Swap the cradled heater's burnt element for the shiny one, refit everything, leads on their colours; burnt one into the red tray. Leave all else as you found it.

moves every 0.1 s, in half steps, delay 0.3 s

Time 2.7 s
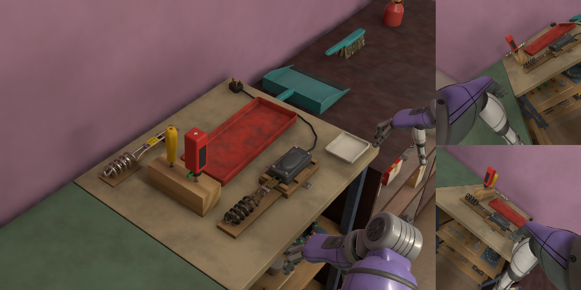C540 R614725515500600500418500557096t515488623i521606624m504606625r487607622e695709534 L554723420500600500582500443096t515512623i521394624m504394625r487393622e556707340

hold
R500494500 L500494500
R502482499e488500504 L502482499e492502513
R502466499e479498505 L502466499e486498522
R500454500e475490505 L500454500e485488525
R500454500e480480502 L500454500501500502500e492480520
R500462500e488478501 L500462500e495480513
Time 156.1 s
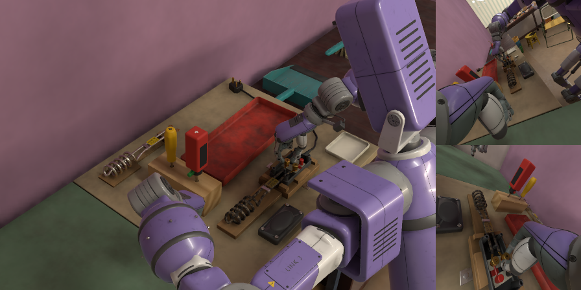C540 R552756542501600500400501496005t516533624i515561625m506545562r490542556e645704574 L490736457500600500451500413000t521456580i517454624m506456575r490460566e512693375

R500502500500496500500t500503500i500501500m500499512r500498510
R500500500500492500500i500502500
R500500500500486500500
R500500500500476500500t499501499i500497499
R500502500500462500500t500507498i501491498m500500498r500500498e500492500
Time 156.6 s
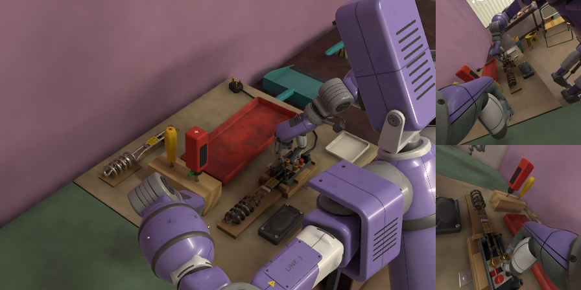C540 R552756542500600500400500496004t516533624i516561625m506543567r490541561e645705574 L490736457500600500451500413000t521456580i517454624m506456575r490460566e512693375

R500502500500442500500t501513496i502485496m500500497r500500497
R499500498498422501500t501512496i502487496m500500497
R499500498498408501500t501509497i502489497m500500497r500500497
R501500497500398500500t501510497i502488496m500500497r500500497
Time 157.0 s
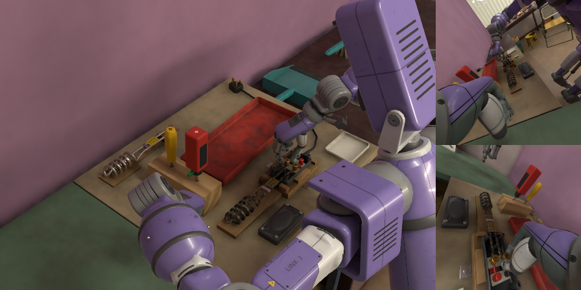C540 R552756542500600500402500478003t515534624i515561625m506544574r490540566e646704574 L490736457500600500451500413000t521456580i517454624m506456575r490460566e512693375

R501500497500396500500t502511496i503486495m500500497e422514500
R501500497500390500500i502486495m500500497r500500497
R502500496500390500500m500500497e403504489
R503500498500392500500m500500497r500501497
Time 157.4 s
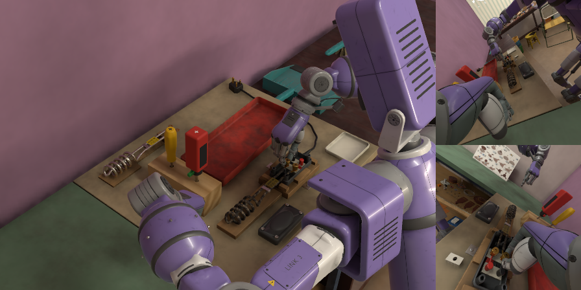C540 R552756543500600500435500424001t515536623i515561625m506544570r490540562e638706574 L490736457500600500451500413000t521456580i517454624m506456575r490460566e512693375

R504500499500414500500
R504500499500460500500m500500497r500501498
R503500501502490499500
hold
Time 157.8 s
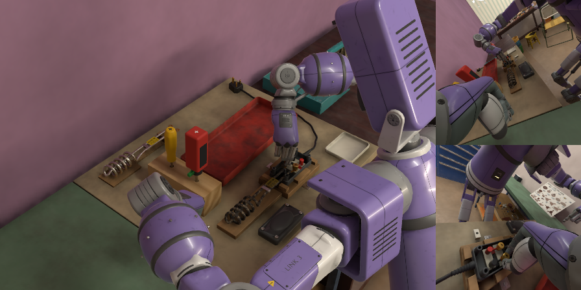C540 R552756542500600500511500401001t514536623i516560625m507544566r490540558e618707572 L490736457500600500451500413000t521456580i517454624m506456575r490460566e512693375

Rt503512496i502488496m500501499r500501499
R500500500500500500500
hold
hold
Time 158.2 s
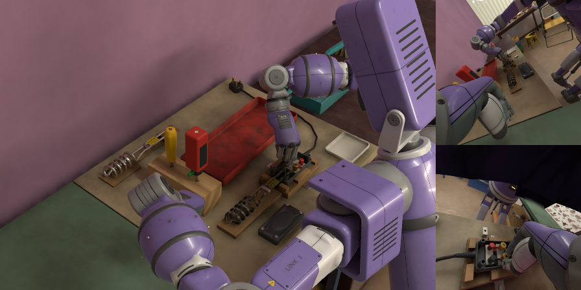C540 R552756542500600499529499404002t515535623i516560625m507544563r490541557e613708570 L490736457500600500451500413000t521456580i517454624m506456575r490460566e512693375

R503500501
R500500500500500500500
hold
hold
hold
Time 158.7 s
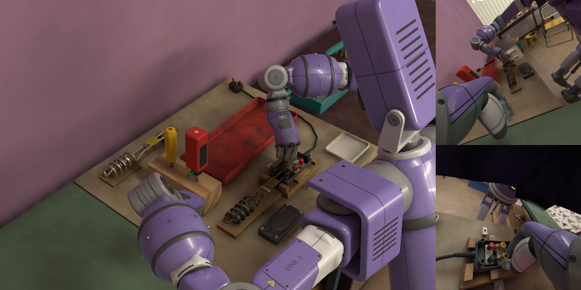C540 R551756542500600498529498404002t515535624i516559625m507545562r490542556e612708570 L490736457500600500451500413000t521456580i517454624m506456575r490460566e512693375

R500500500500500500500
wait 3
Rt501510497i501491497r500501500
Rt501504499i501496499
Rt500499500i500501500r500499500
Ri500501500r500499500
Rt500498500i500502500
hold
hold
Rt500499500
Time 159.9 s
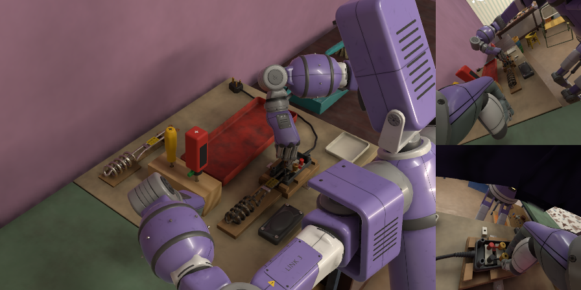C540 R551756542500600498530498405005t516533624i516561625m507545563r490542556e612708570 L490736457500600500451500413000t521456580i517454624m506456575r490460566e512693375

R500500500500502500500
R503500501503516501500
R507502503504534499500
R507502503502558499500
R502502503500578500500t501500500e573500515
R501500502500588500500i500499500
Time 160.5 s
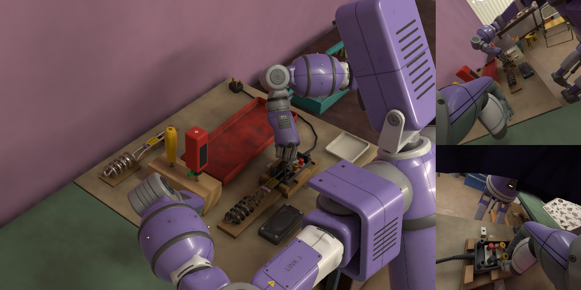C540 R551756542500600499522499402006t516532624i516562625m507545563r490542556e613708570 L490736457500600500451500413000t521456580i517454624m506456575r490460566e512693375

R501500502500590500500
R501500502500590500500e576488504
R501500502500592500500
R501500502500590500500i500498499
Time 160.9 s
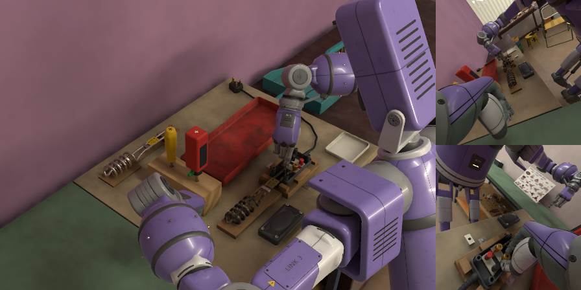C540 R552756542501600500465501406006t516532624i516563625m507545563r490542556e628708573 L490736457500600500451500413000t521456580i517454624m506456575r490460566e512693375

R500500500500588500500t500499500
R500500500500586500500
R502500499500584500500i500498499e516510499
R501500502498560501500
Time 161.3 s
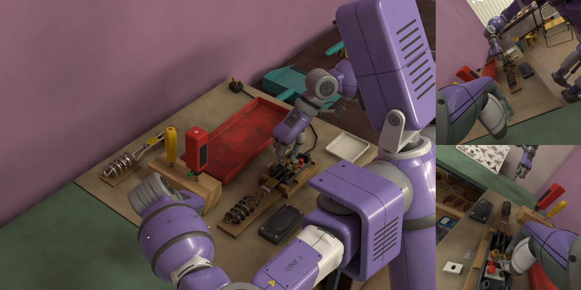C540 R552756542501600500414501449006t516533623i516563625m507545563r490542556e642705574 L490736457500600500451500413000t521456580i517454624m506456575r490460566e512693375

R499500503499528503500i500498499
hold
R500500500
Rt499498501i499504501m500499505r500499505
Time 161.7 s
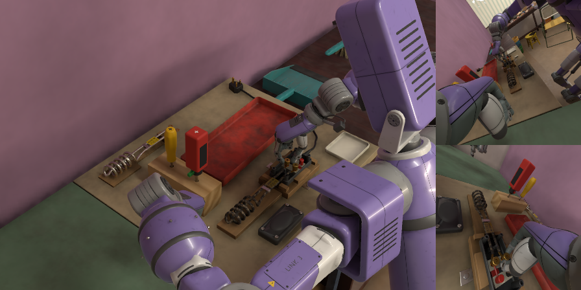C540 R552756542500600499400500497006t516532623i516562624m507545563r490542556e646706574 L490736457500600500451500413000t521456580i517454624m506456575r490460566e512693375

R500500500500498500500t498502501m499498512r500498510
R500500500500496500500t499503501i500504501
R500500500500492500500t500504500i500503501
R498500501500488500500t500505500m500501502
R498500501500480500500t500503500i499502501
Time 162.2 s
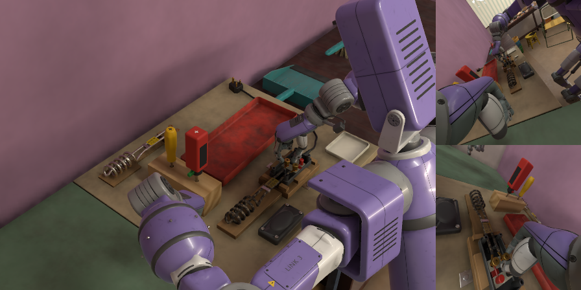C540 R552756542500600500400500497007t515531624i515563624m507543567r490541560e646706574 L490736457500600500451500413000t521456580i517454624m506456575r490460566e512693375

R500500500500468500500t500504499i500498500
R500502500500446500500t501509497i501492498m500500497r500500498
R500502500500424500500t501514495i502487496r500500497
R497500499500410500500t501514495i502487496m500500497
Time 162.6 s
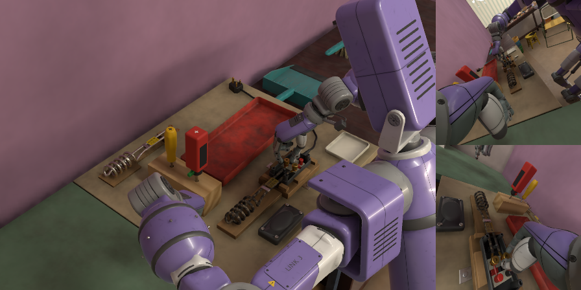C540 R552756542500600500401500487004t515535625i515565625m506543574r490540566e646706574 L490736457500600500451500413000t521456580i517454624m506456575r490460566e512693375

R497498499500400500500t501514495i502486496m500500497r500500497
R499498498500394500500m500500497r500500497
R498500497498394501500m500500497e414510496
R499500496498390501500m500500497r500501497
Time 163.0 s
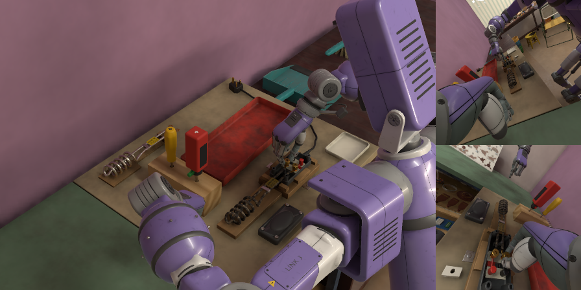C540 R552756543501600500420501440000t516538624i516563625m506543571r490540563e642706574 L490736457500600500451500413000t521456580i517454624m506456575r490460566e512693375

R501500497501390502500
R501500497500408500500m500500497r500501497e415494483
R501498497500448500500
R502500499502484499500t499514495i502488496m500500497r500501498
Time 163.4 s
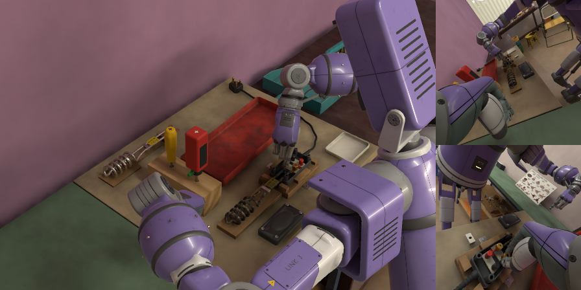C540 R552756542500600499486499401000t516538624i516562625m506544568r490540560e624709573 L490736457500600500451500413000t521456580i517454624m506456575r490460566e512693375

hold
hold
R502500499503516501500t500509497i501493498m500501500
R502500499503536501500t500501500i500499500m500500501
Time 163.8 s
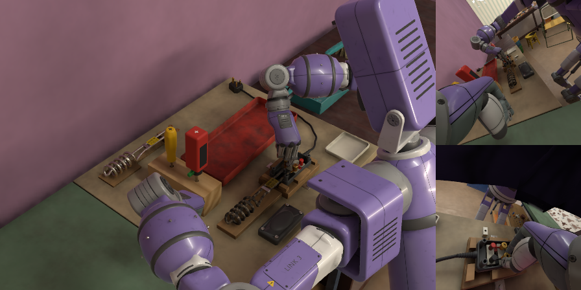C540 R552756542500600499529499404001t516537624i516562625m506544565r490542557e613708570 L490736457500600500451500413000t521456580i517454624m506456575r490460566e512693375

R503500501502560499500t501499500i500501500
R503500501502580499500t501499500i500502500e571496514
R501500502500590500500t502498500i500502500
R501500502500590500500
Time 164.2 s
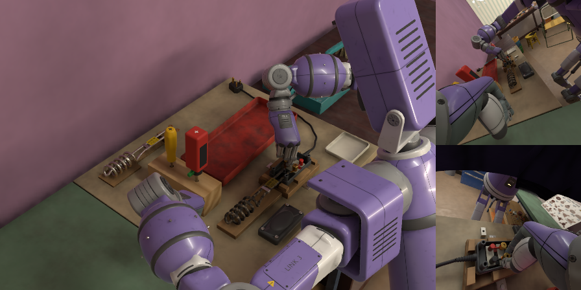C540 R552756542500600500517500401002t515536624i516562625m506544564r490542556e616709571 L490736457500600500451500413000t521456580i517454624m506456575r490460566e512693375

R501500502500590500500i500501500
R500502500500590500500e569482501
R500500500500590500500
R503500501500590500500t500499500i500499500r500499501
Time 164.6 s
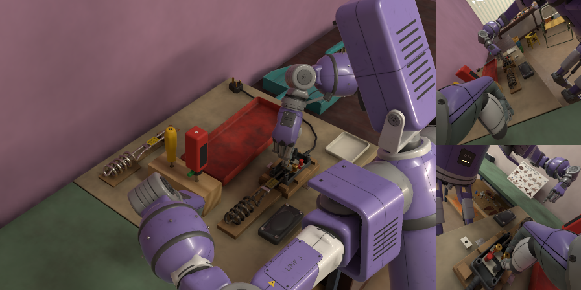C540 R552756542501600500455501411005t516534624i516565625m506544564r490542556e632708574 L490736457500600500451500413000t521456580i517454624m506456575r490460566e512693375

R503500501500588500500t499496500m500500505r500499505
R502500499500584500500t499496500m500500503
R498500501499556503500i499499500m500500503r500499505
R498500501499524503500m500500502
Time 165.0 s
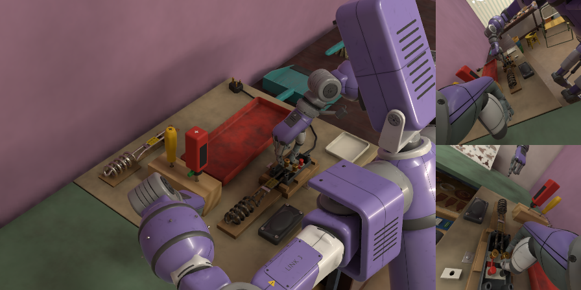C540 R552756542501600500410501457006t516534624i516565625m506544564r490542556e644704574 L490736457500600500451500413000t521456580i517454624m506456575r490460566e512693375

hold
Ri500499500m500500502r500500501
Rt499502500i500498500m500500505r500500503
R498502501500498500500t499505500i500496500r500500503
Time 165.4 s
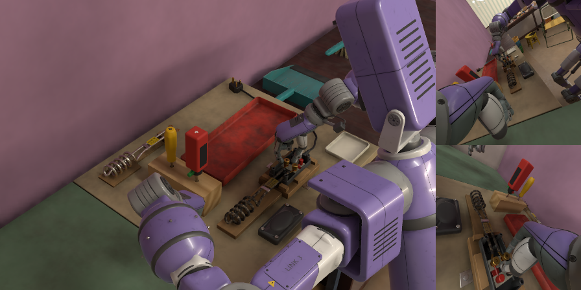C540 R552756542500600500400500497009t516530624i515564625m506543568r490540562e646705574 L490736457500600500451500413000t521456580i517454624m506456575r490460566e512693375

R498502501500496500500i501496500
R501502502499492498500t500505500i500501500r500500501
R501502502499486498500t500505500i500501500
R500502500500476500500t500503499i500496499
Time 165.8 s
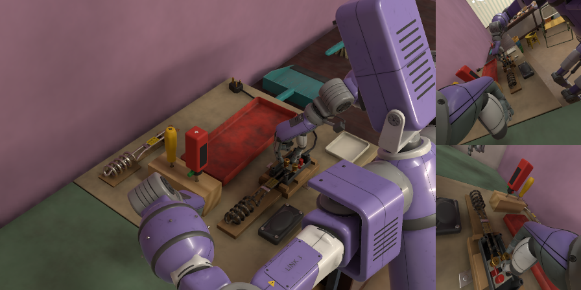C540 R552756542499600500400499497005t515533624i515562625m507543573r490540565e646705574 L490736457500600500451500413000t521456580i517454624m506456575r490460566e512693375

R500502500500464500500t501507497i502489497m500500498r500500498
R500502500500444500500t502513495i503483495m500500497r500500497
R500500500500426500500t501514495m500500497
R500500500500410500500i502484495m500500497r500500497
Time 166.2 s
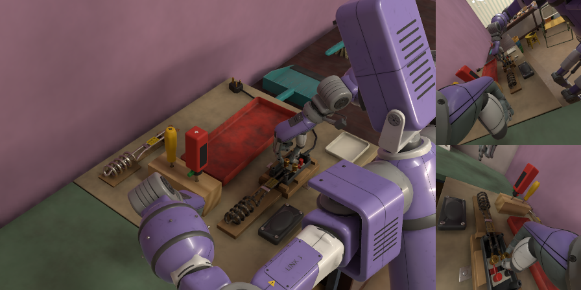C540 R552756542500600500402500482002t515536625i515562625m507543574r490540566e646705574 L490736457500600500451500413000t521456580i517454624m506456575r490460566e512693375

R499500498500400500500m500500497r500500497e439510503
R501500497499392503500m500500497
R501500497499392503500m500500497r500500497
R501500497500390500500e403504489
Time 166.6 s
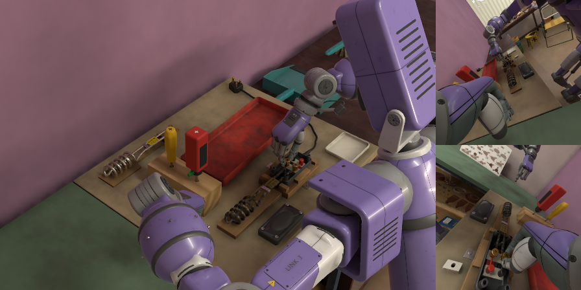C540 R552756543501600500427501432001t515536624i515561625m507543570r490540562e641705574 L490736457500600500451500413000t521456580i517454624m506456575r490460566e512693375

R502500499500392500500m500500497r500501497
R502500499500412500500
R502500499500452500500m500500497r500501498
hold
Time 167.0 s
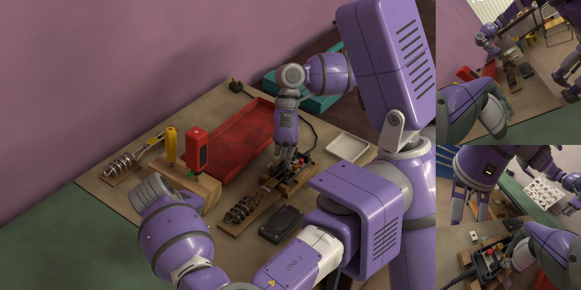C540 R552756542500600499498499400001t514536624i515560625m507544567r490540559e623708573 L490736457500600500451500413000t521456580i517454624m506456575r490460566e512693375

hold
Rm500501499r500501499
R503500501502508499500t501508497i501492497
R503500501502522499500t500501500i500499500m500500501r500500501e519494506
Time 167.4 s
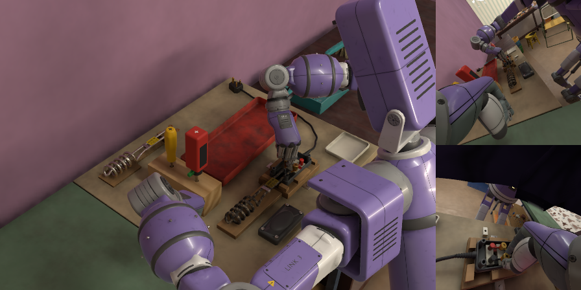C540 R552756542500600499529499404001t514536624i516560625m507544564r490542557e613708570 L490736457500600500451500413000t521456580i517454624m506456575r490460566e512693375

R501500502502544499500t500499500i500501500m500499501r500499501
R501500502500570500500t501499500i500502500
R501502502501586502500t501498500i500502500e581498515
R502500503500590500500t501498500i499502500
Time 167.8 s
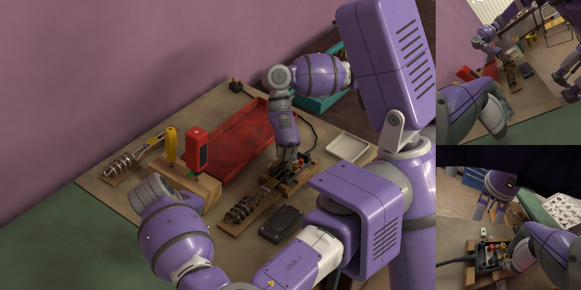C540 R552756542501600500518500402003t513534624i515561626m507544564r490542556e615708571 L490736457500600500451500413000t521456580i517454624m506456575r490460566e512693375

R501500502500592500500t501496500i499503500
R501500502500594500500t501498500i500502500
R500500500500592500500t500498500i500501500m500500502r500500502e566478501
R502500499500588500500i500499500
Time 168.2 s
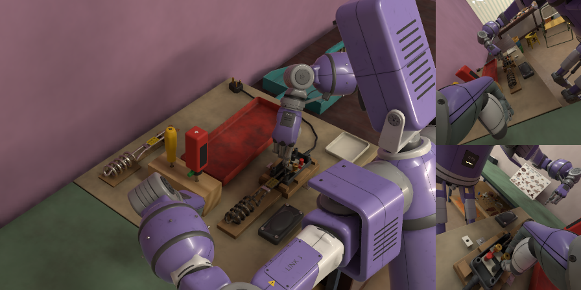C540 R552756542501600500458500409006t514532624i515564626m507544564r490541557e629707574 L490736457500600500451500413000t521456580i517454624m506456575r490460566e513693375

R503500501501588502500t501496501
R503500501501588502500t501496501e527508496
R500498500499574503500t501498500
R498500501498546501500t501500500
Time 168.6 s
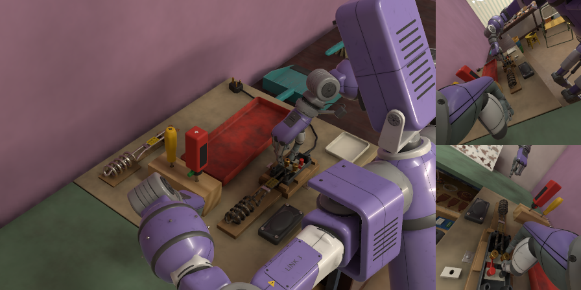C540 R552756542502600500411501455007t514532624i515565626m507543566r490541559e642703574 L490736457500600500451500413000t521456580i517454624m506456575r490460566e512693375

Rt500501500
R499500503
Ri499502500
Rt500504500i499501500m499500508r500499507
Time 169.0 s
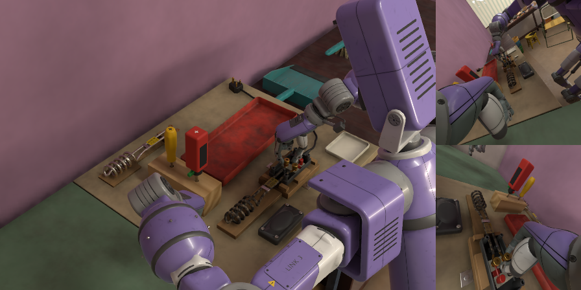C540 R552756542500600499400500497009t515529624i516563625m507543566r490541559e645705574 L490736457500600500451500413000t521456580i517454624m506456575r490460566e512693375

R499500503500498500500t500505500
R499500503500494500500t500505500
R499500503500490500500t500505500
R500500500500484500500t500505500
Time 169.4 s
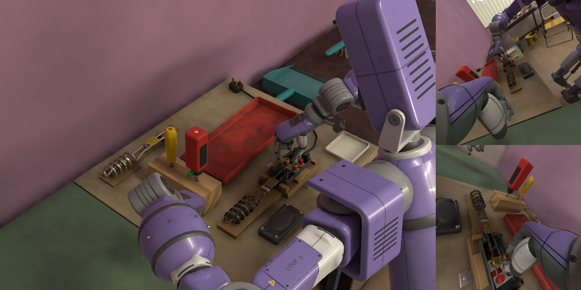C540 R552756542500600500400500497007t515531624i515564625m507543570r490540562e645705574 L490736457500600500451500413000t521456580i517454624m506456575r490460566e512693375

R500502500500474500500t500501500i500499500
R500502500500458500500t501506497i501493498m500500499r500500499
R500500500500436500500t501512495i502487496m500500497r500500497
R497500499500418500500t501515494i502485495
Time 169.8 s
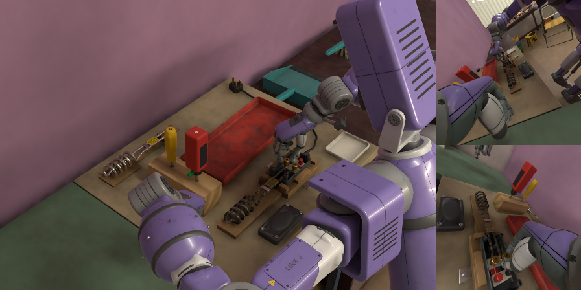C540 R552756543500600500401500487003t515536625i515564625m506543574r490540566e646705574 L490736457500600500451500413000t521456580i517454624m506456575r490460566e512693375

R497500499500404500500m500500497r500500497
R499500498498398501500m500500497r500500497
R501500497498392501500t500513496m500500497
R501498497499390503500m500500497r500500497e406506494
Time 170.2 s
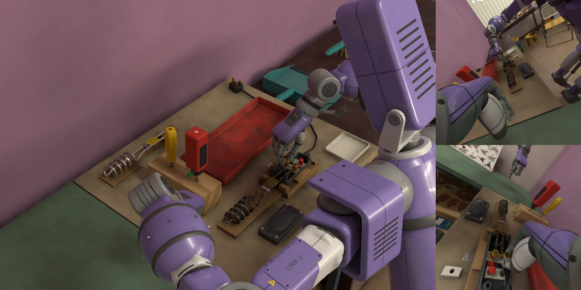C540 R552756543501600500419501441000t516537624i515562625m506543571r490540563e643705574 L490736457500600500451500413000t521456580i517454624m506456575r490460566e512693375

R501500497501390502500
R501500497500394500500t502513495m500500497r500501497
R502498499500426500500e434494485
hold
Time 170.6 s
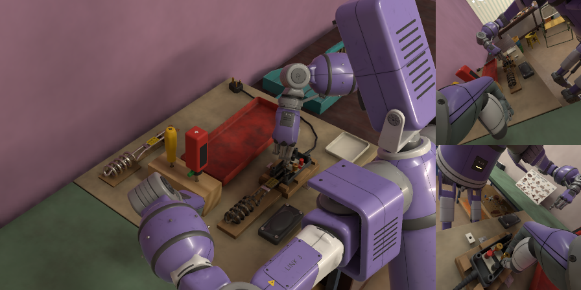C540 R552756543500600500486500401001t515537624i515562625m506544568r490540560e627708573 L490737457500600500451500413000t521456580i517454624m506456575r490460566e512693375

R503500501502494499500m500501498r500501498
hold
hold
R503500501502516499500t502512496i502489497m500501499r500501500
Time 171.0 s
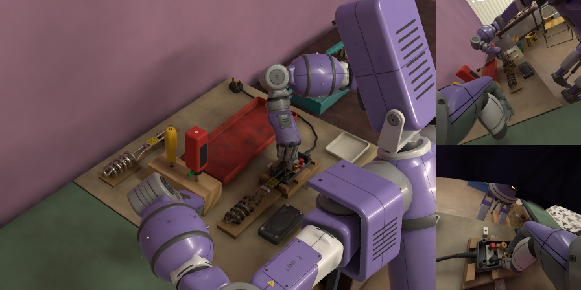C540 R552756542500600499528499404001t515537624i515561625m506544565r490541557e613708570 L490736457500600500451500413000t521456580i517454624m506456575r490460566e512693375

R503500501503536501500t501505499i501495499m500500499
R503500501501560502500t500499500i500501500m500500501r500500501
R501500502500580500500t501499500m500499501r500499500e573498515
R501500502500592500500t501498500i500502500
